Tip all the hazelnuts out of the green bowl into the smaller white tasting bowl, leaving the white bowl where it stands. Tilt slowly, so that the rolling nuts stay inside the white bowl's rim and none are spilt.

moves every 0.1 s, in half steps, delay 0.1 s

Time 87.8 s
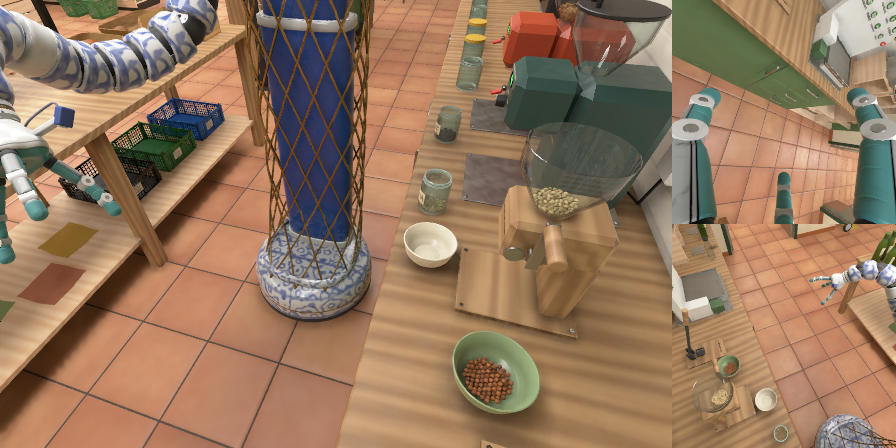C544 R403588339549566443455462419142t500418647i571541647m429541647e364572438

R503498501
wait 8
R505498502t500501500i499500500m501500500
R513496502503504497500t500512500i490494500m510494500
R526492501509510490500
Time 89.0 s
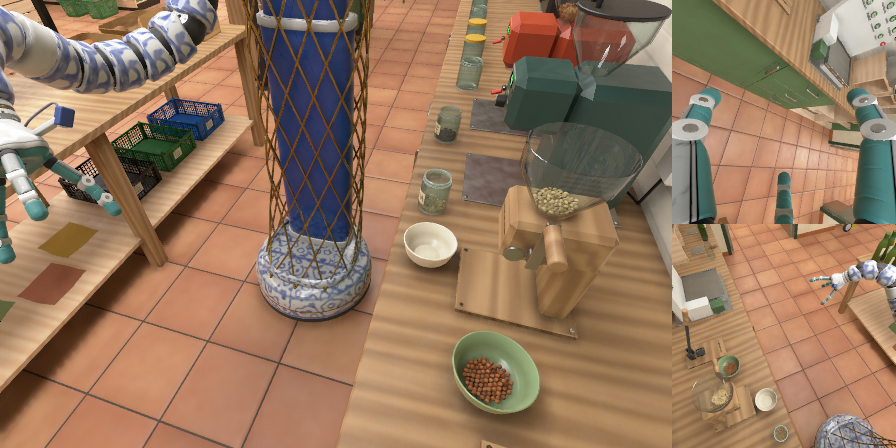C544 R403588339549566443455463419142t500419647i570540647m430540647e364572438

R549486502515518482500t500510499i491495499m509495499
R574480499519524476500t500507499i491495499m509495499
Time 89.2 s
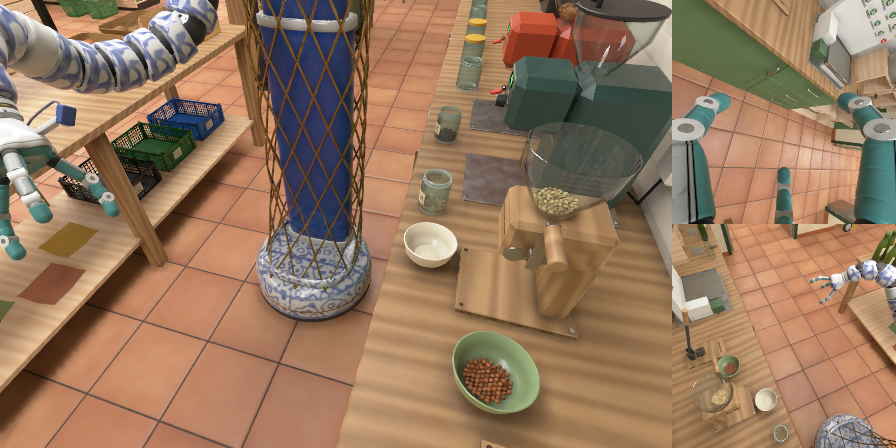C544 R405587339549566443452466419125t500429647i561535647m439535647e364571438

R602474500522528473500t500506500i490494500m510495500
R621468500526530472500t500505500i490494500m510494500
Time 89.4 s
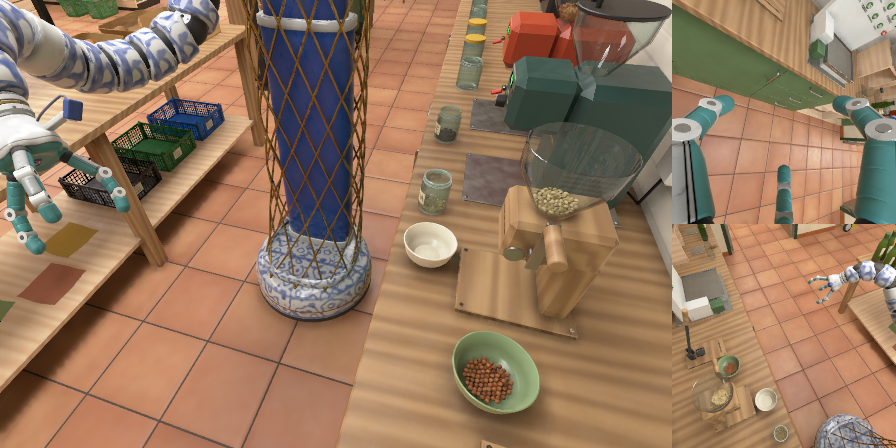C544 R411586339550566443444475421114t500434646i556532646m444532646e367571437

R633466499526530472500t500506500i489494500m511494500
R637464498526530472500t500507500i490494500m510494500
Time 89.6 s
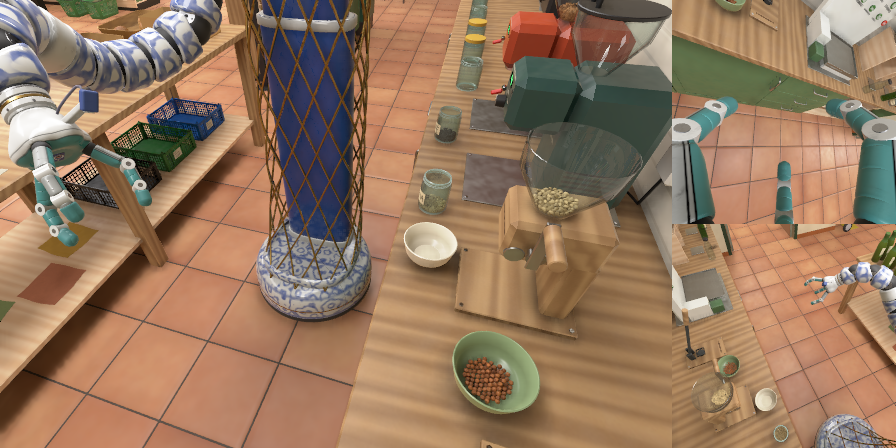C544 R421583339550566444435486425102t500437647i549529647m450529647e372570435

R637464498526530472500t500508500i490494499m510494499e588474473
R637464498526530472500t500509500i490494495m510494495e592470474
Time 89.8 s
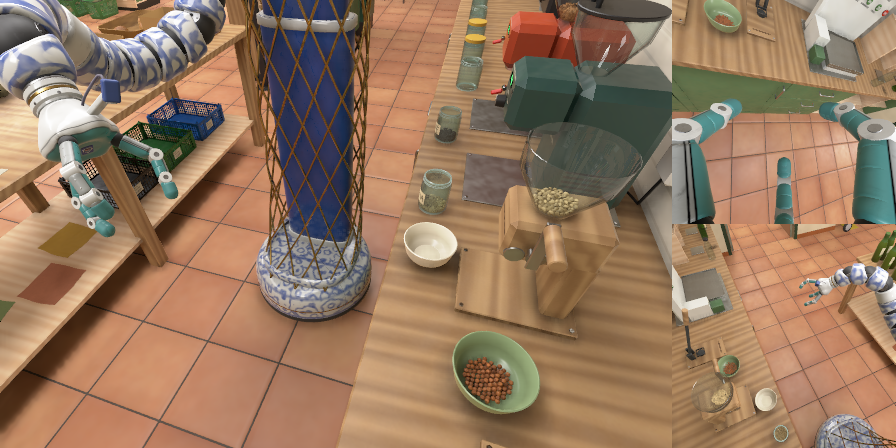C544 R433580338551566444428497431089t500442646i543525647m457525647e379568433

R638464500526530472500t500509500i490494491m510494491
R640466499524528472500t500509500i488493488m512493488
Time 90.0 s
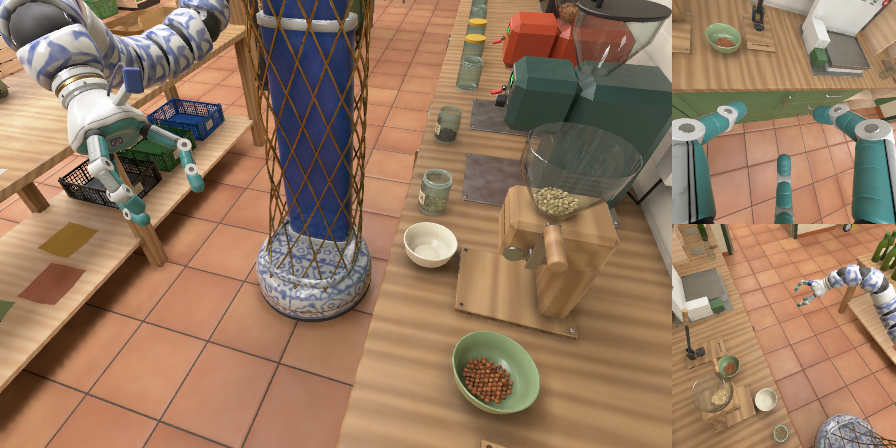C544 R444577338551566445422508437074t500448646i536521643m464521643e386565430

R640466499524530472500t500512495i490494491m510494491
R640466499526530472500t500512491i491495495m509494495
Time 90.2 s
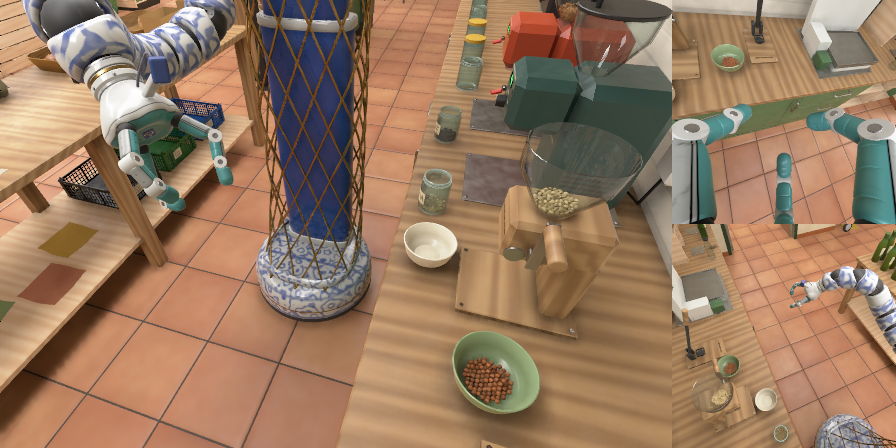C544 R455574337552566446419519445059t500454646i528516636m471517636e395563428

R640464499526530472500t500512488i493496498m507496498
R640462499527530474500t500512491
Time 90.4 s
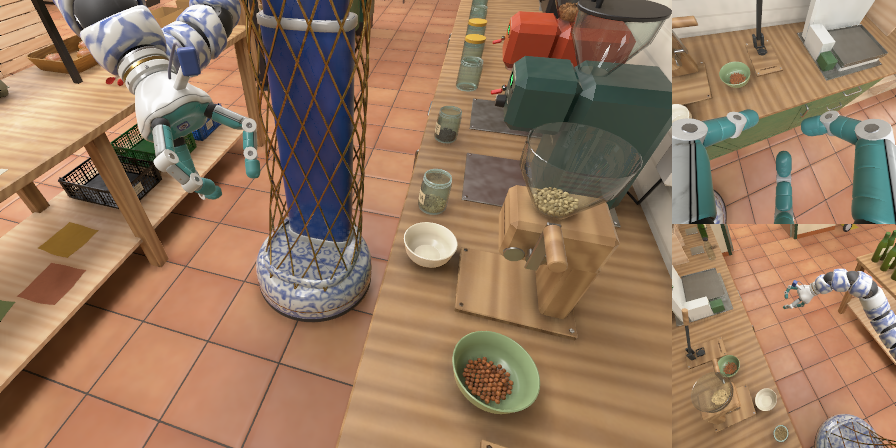C544 R467572337553566446416530454045t500463640i524513633m476513633e404561426

R640462499527530474500t500509495
R640462499527530474500t500506498e627462493
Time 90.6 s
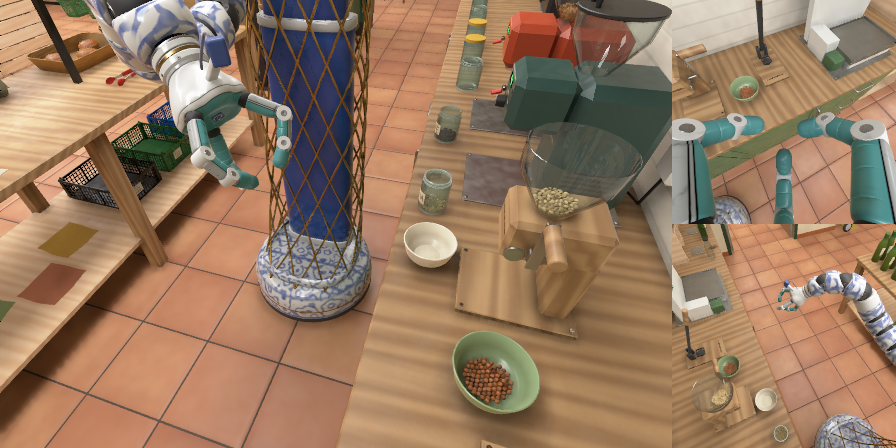C544 R479569337554566447416540465036t500470634i521512632m479512632e413559424

R640464499525530474500t500504499e631462498
R640462501525530474500t500497502i499500500e635458503
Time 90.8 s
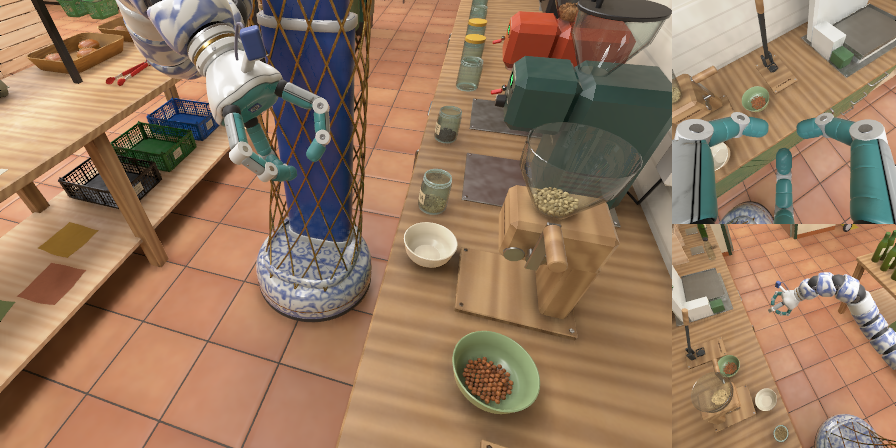C544 R490566336554566448417549475033t500474633i520512632m480512632e424556423

R640462499525530474500t500500499i493496497m507496497
R638464500527530474500t500503500i499500500m501500500
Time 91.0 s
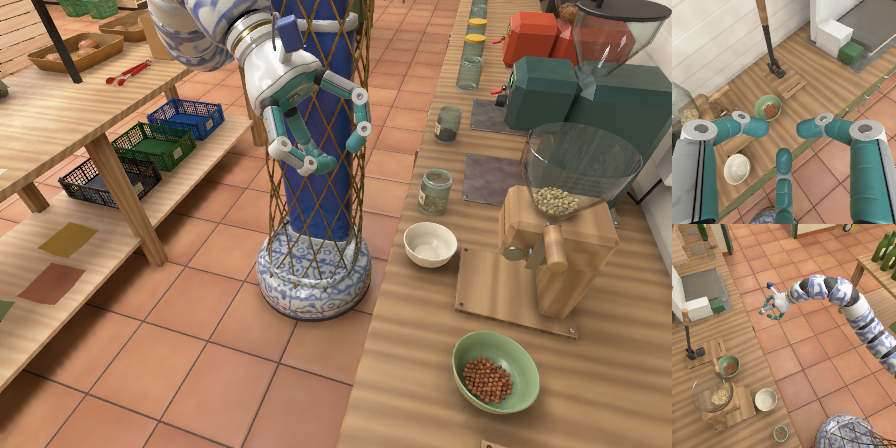C544 R499564336555566448418556484033t500474633i520512632m480512632e435552423

R636466501527530474500i501501501
R634464501527530474500
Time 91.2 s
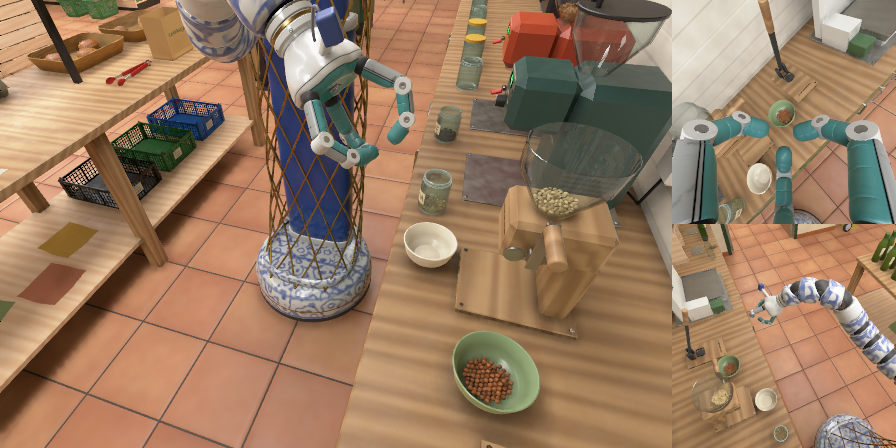C544 R514560336556565449423564498027t500475633i517510631m483510631e447549423

R633468499525532476500
R630468496525532474500
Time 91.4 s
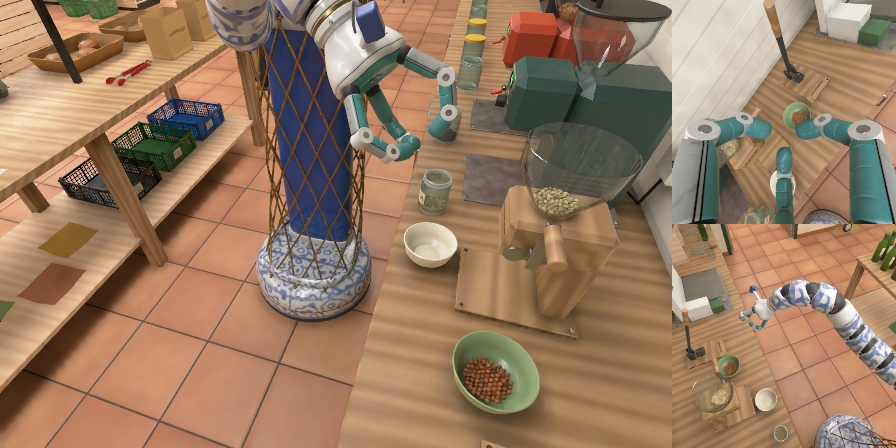C544 R525557336557565450429570510029t500477633i519511633m481511632e458544424

R618488492525532476500
R602502489525530476500
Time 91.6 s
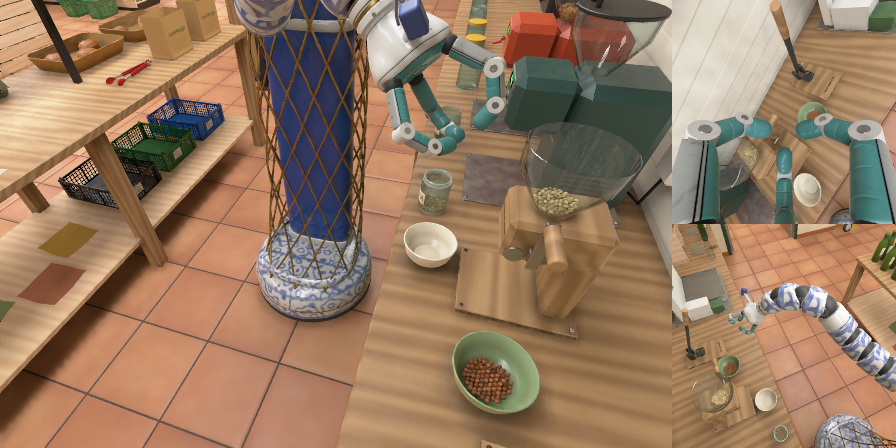C544 R536555335557565450436574522029t500477633i519511633m481512632e470539425

R580524486522526479500
R556534484517520483500
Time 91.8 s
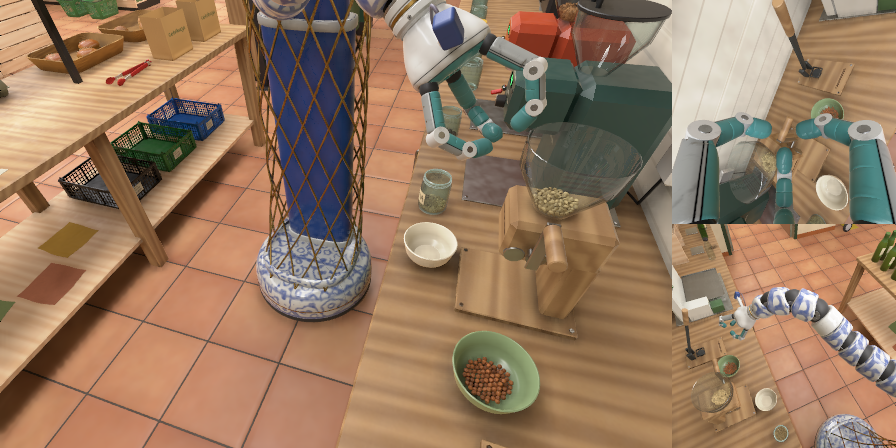C544 R545556334558565451444575533029t500477633i519512633m481512632e479533427

R531532487509514490500
R516524490
